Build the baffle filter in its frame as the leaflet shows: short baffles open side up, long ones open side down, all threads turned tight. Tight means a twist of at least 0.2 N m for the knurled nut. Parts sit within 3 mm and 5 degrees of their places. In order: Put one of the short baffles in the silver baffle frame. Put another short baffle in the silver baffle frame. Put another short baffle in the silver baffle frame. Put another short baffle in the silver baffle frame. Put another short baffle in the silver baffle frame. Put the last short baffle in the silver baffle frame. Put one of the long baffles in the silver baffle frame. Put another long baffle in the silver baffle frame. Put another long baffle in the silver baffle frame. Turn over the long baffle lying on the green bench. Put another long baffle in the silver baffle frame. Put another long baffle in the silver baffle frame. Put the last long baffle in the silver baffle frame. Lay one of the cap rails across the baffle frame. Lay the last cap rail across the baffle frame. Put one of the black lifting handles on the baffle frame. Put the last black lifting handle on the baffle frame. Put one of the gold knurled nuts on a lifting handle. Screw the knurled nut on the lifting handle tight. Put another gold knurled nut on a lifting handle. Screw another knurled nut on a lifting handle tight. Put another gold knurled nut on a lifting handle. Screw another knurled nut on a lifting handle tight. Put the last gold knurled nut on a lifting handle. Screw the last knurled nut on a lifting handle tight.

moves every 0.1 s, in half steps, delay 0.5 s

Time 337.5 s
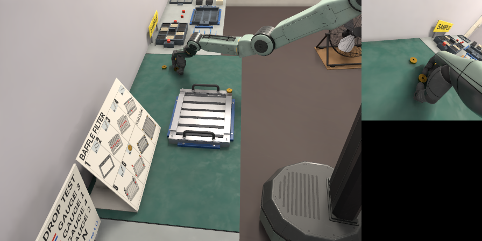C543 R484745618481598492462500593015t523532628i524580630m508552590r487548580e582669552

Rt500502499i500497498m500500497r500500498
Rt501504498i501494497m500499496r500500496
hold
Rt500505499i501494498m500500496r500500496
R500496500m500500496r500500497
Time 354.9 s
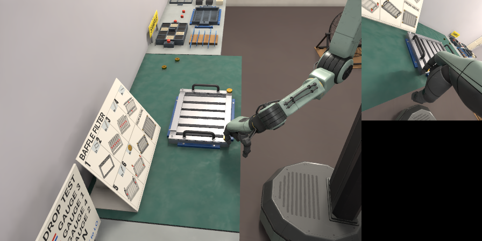C543 R544732463500600500440500580045t520510649i521598650m508552589r487548580e632667496

R509500526i498506499
R515500523i498504499
R522500518
R524500512i498497500
R517500504i499495500
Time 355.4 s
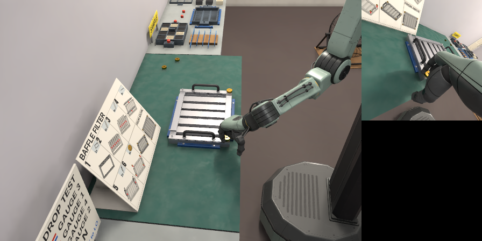C543 R539732466500600500440500580046t520510649i520599650m508552589r487548580e630667496

Ri499493501
Ri500492501
Ri501491501
R504500498i501491500
R513500495i502490500
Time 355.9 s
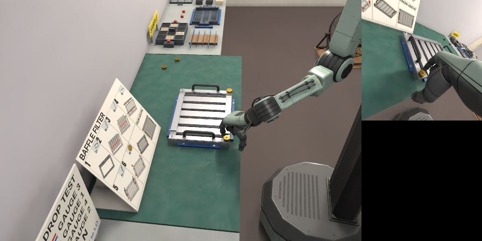C543 R542731471500600500440500580051t519510649i519608649m508552589r487548580e634668500

R521502491i502489500
R520500482
R516500477i502489501
R507500473
R500500473i503494501
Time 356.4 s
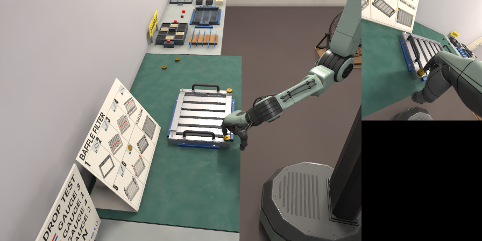C543 R543731472500600500440500580050t519510649i518606650m508552589r487548580e635668500

R493500475
R488500479i501503500
R483500486i499506500
R480500493i499507500
R478498499
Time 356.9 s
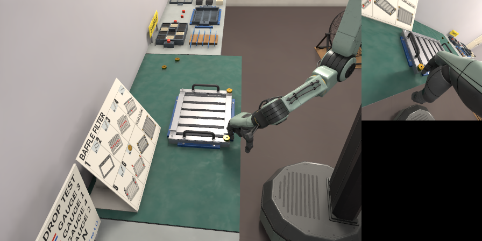C543 R548732468500600500440500580045t520510649i519596650m508552589r487548580e636668500

R479500505i499504499
R481500513i499505499
R484500518i499507499
R493500524i499508500
R500500527i499508500
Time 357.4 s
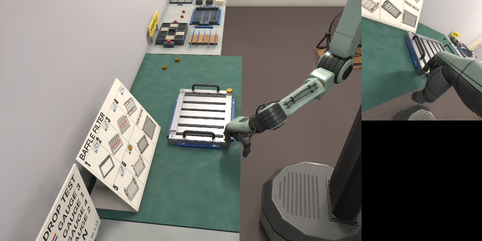C543 R544732463500600500440500580046t520510649i520598650m508552589r487548580e632667496

R509500526
R517500524i498504499
R522500518i498500500
R525500510i498497500
R526500501i498495500
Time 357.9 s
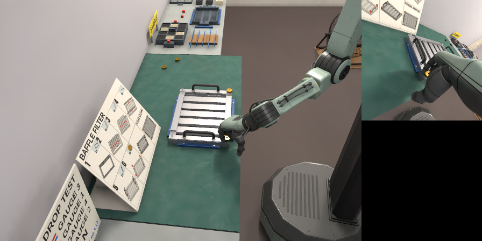C543 R539732466500600500439500580046t520510649i520599650m508552589r487548580e630667496

R523502495i499494500
R519502487i500492501
R514500480i501491501
R507500476i502490501
R500500473i503490500
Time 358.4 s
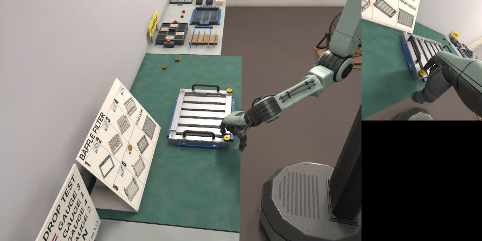C543 R543731471500600500440500580051t519510649i519609649m508552589r487548580e634668500

R491500471i503492500
R485500477
R482500484i501501501
R479498492i500504500
R478498499i500505500
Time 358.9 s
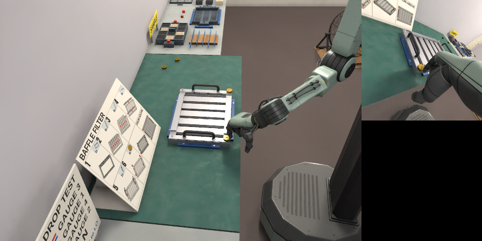C543 R548732469500600500441500580049t519510649i517604650m508552589r487548580e636668500

R481500506i499504500
R482500512i499505500
R484500518i499506500
R491500523i499508500
R500500527
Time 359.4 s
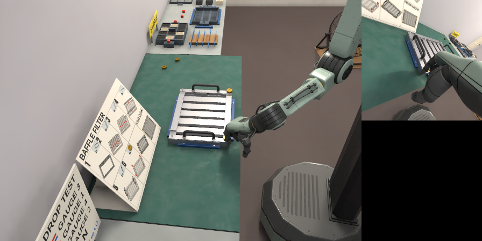C543 R544732463500600500440500580045t520510649i520598650m508552589r487548580e632667496

R507500527i498508499
R516502526i497506499
R522500518i497501499
R525500510i498498500
R524500500i499496500
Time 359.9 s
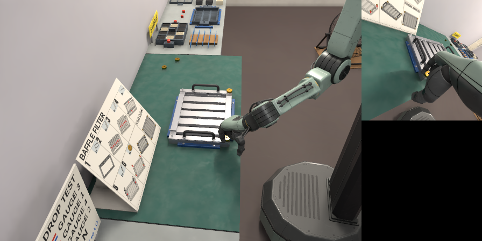C543 R539732466500600500439500580046t520510649i521598650m508552589r487548580e630667496

R525500493i500494501
R519500487i501492501
R513500482i502492501
R507500476i502491501
R500500473i503491500
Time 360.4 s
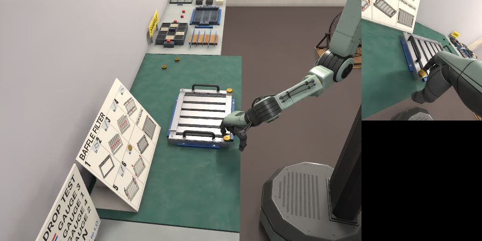C543 R543732471500600500440500580051t519510649i518608649m508552589r487548580e634668500

R491500471i503493500
R485500477
R480500486i502501500
R479500492i500504500
R478498499
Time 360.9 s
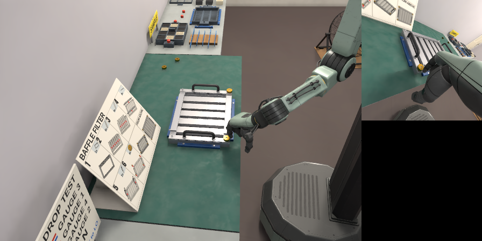C543 R548732469500600500441500580048t519510649i517604650m508552589r487548580e636668500

R481498506i499504500
R482500512
R484500516i499506500
R492500514i498507500
R499500509i498507500
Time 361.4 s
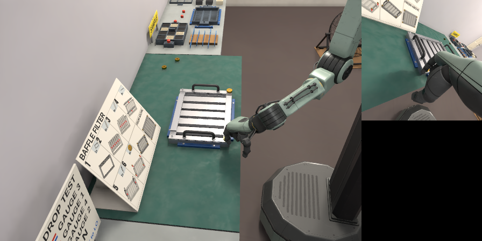C543 R544732463500600500440500580046t520510649i521598650m508552589r487548580e632667496

Ri498507500
hold
hold
hold
Ri498503499
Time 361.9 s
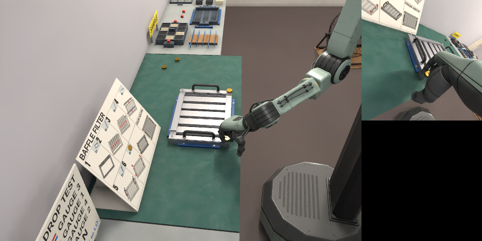C543 R539732465500600500440500580046t520510649i520599650m508552589r487548580e630667496

R503500507
R504500512i498502499
R504500515
R504500515
R507500515i498500500
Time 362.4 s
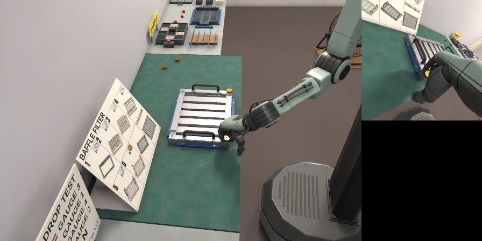C543 R539732466500600500439500580048t519510649i520603650m508552589r487548580e630667496

R510500514i498498500
R511500513
R512500511i499495500
R511500508i499494500
R514502505i500493500
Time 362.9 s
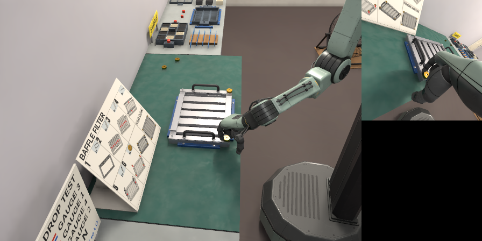C543 R539732468500600500439500579049t519510649i519605650m508552589r487548580e631667497

R515500503i500492500
R516500502
R516500499i501491501
R515500496i501490501
R515500493i501489501
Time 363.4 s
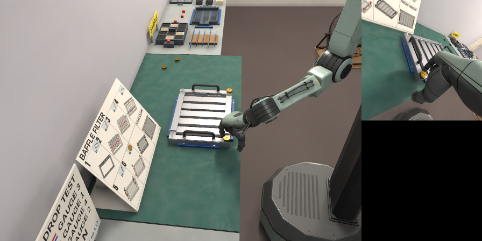C543 R541732471500600500440500580050t519510649i518606649m508552589r487548580e633668499

R513500492i502488500
R510500490
R506500487i503490500
R506500485
R504500483i503494500
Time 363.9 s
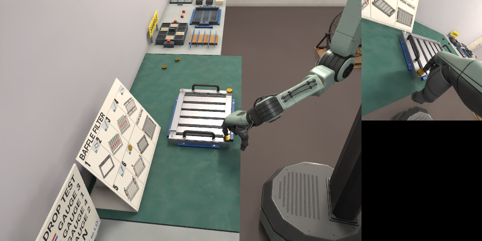C543 R544732472500600500440500580049t519510649i518606650m508552589r487548580e635668500

R503500485i503497500
R500500486
R498500486i502502501
R498500486i502503501
R498500486i501505501
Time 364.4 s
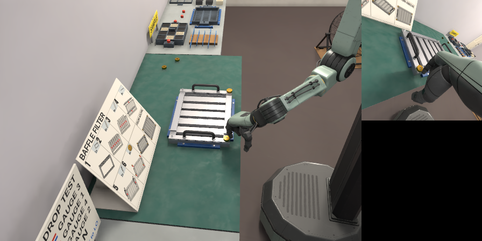C543 R547732470500600500441500580045t520510649i518598650m508552589r487548580e636668501

R495500489i500505500
R494500491i500505500
R491500491i499506500
R491500491
R487500494i500506499
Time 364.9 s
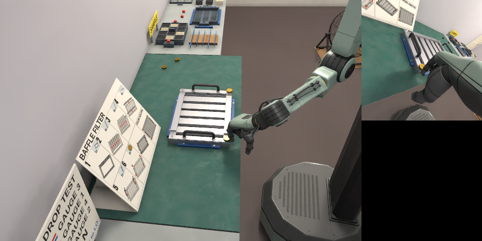C543 R548732467500600500440500580044t520510649i521595650m508552589r487548580e636668499

R486500495i500506499
R487500498
R487500501i500506500
R488498504
R489500505i500507500
